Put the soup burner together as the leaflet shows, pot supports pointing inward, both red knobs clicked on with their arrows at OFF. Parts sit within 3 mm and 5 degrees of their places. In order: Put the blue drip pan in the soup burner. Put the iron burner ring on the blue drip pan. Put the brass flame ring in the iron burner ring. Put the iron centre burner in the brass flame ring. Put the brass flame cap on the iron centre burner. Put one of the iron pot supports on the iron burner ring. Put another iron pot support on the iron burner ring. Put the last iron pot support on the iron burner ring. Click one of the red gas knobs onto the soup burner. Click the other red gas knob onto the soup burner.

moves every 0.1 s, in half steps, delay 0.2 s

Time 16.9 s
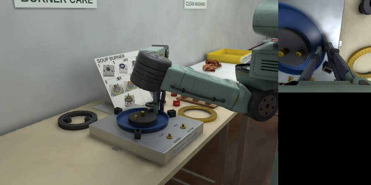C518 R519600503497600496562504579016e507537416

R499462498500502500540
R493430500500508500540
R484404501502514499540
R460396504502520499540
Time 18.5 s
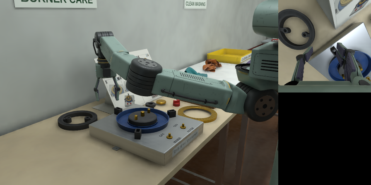C518 R461588510500600500598500518071e503544430

R433572507499520503500
R461558506499512503500
R485540502499506503500
R494522499
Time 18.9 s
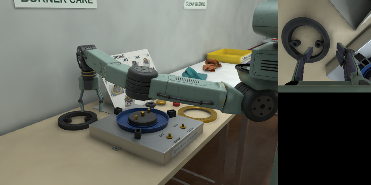C518 R445602512501600500600499501071e501552441

hold
hold
hold
R500510500
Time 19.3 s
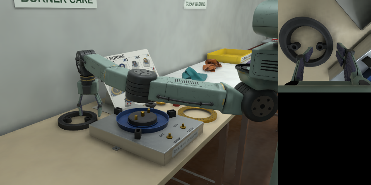C518 R444606512500600500600500500071e501555442

R500520500
R500530500
R498532501
R500526500
R500518500
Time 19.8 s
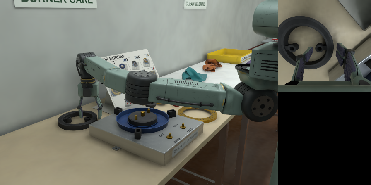C518 R444610512500600500600500500071e500557442

hold
hold
R500500500
hold
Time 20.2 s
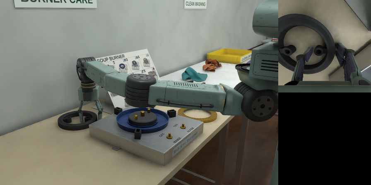C518 R444613512500600500600500500071e500559441

R500500500500500500460
R500500500500500500460
R500500500500500500460
R500500500500500500460
R500500500500500500460
R500500500500500500490
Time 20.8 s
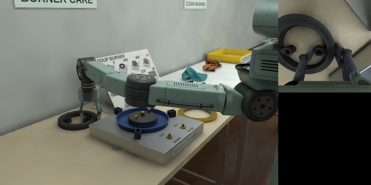C518 R444613512500600500600500500058e500559441

R500500500500500500490
R500500500500500500490
hold
hold
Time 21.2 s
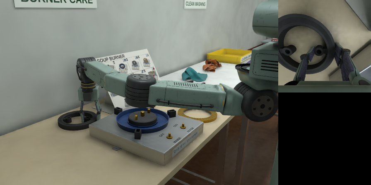C518 R444613512500600500600500500057e500559441

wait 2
R500490500
R501474502
R503446501500496500500
R509422499501492502500
R529398494500484504500
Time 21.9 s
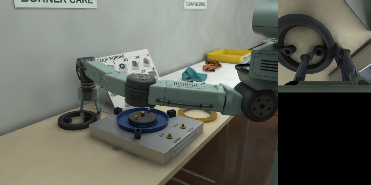C518 R444612512501600500600499500057e500558442

R551394487500476507500
R575406481500468507500e509460435
R594428476500464504500e508472431
R606448473499460503500e514470428
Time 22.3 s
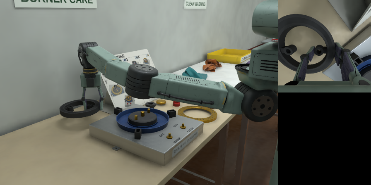C518 R450595511501600500599499512057e501549438

R611458473498458501500e517466433
R617468471498456501500
R615472473499456503500
R617480471497456502500
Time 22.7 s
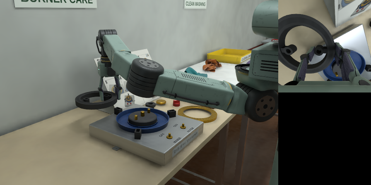C518 R473583505499600500590501543057e505542420

R615484473497460502500
R611494473497466502500
R600504475497472502500
R575518481497480499500
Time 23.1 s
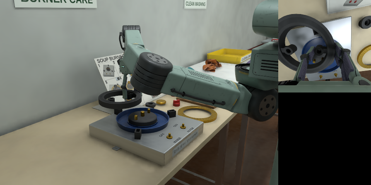C518 R494580499499600499574502567057e508537412

R551528487497486499500
R525526494
R511518498497498502500
R503506501
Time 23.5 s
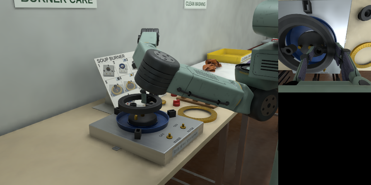C518 R511584495499600499562502578057e511536406

hold
hold
R501496497
R501500497495500503500
R501504497
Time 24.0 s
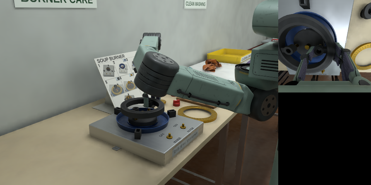C518 R512587495499600498562502579057e510537406

R502504499
R499506498498500504500
R499506498
R500506500
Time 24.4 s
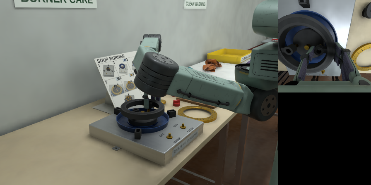C518 R512589495499600497562503579057e510537406

R500506500
R502506499
R500506500
R500506500
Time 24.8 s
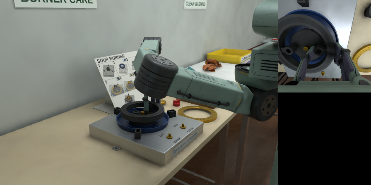C518 R512592495498600498562503579057e510538406

R500504500
R502502499
hold
R499498498497500502500
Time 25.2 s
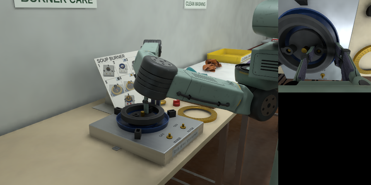C518 R512594495498600498562503579057e510539406

R499498498
hold
R499504498500500500510
hold
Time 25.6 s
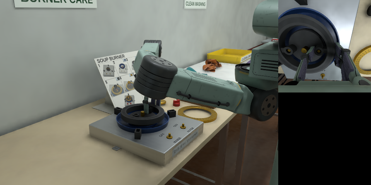C518 R512594495498600497562503579057e509539406

R500502500
hold
hold
hold
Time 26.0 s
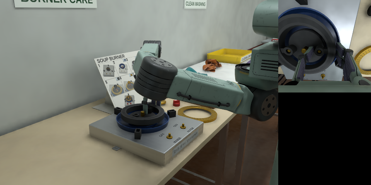C518 R512595495498600497562503579067e509539406

R500484500
R506464501500502500500
R524440508500512500500
R551434520502526499500
